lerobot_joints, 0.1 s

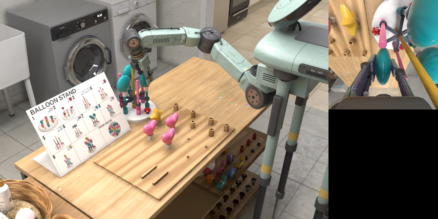R joints 19 112 -90 76 100 -112 -35, 772 122 199, 0 -34 -94, 100 0 0, 34. Torso joints 613. Base. Camera -307 1350 1068, 52 -66 -54, -79 -62 -1
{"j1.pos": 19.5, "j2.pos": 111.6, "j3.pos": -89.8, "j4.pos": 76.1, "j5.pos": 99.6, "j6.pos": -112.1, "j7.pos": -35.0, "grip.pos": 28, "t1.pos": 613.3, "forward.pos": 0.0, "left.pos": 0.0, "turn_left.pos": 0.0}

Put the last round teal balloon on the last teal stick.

{"j1.pos": 19.6, "j2.pos": 111.2, "j3.pos": -89.8, "j4.pos": 76.5, "j5.pos": 99.4, "j6.pos": -111.8, "j7.pos": -34.7, "grip.pos": 0, "t1.pos": 613.3, "forward.pos": 0.0, "left.pos": 0.0, "turn_left.pos": 0.0}
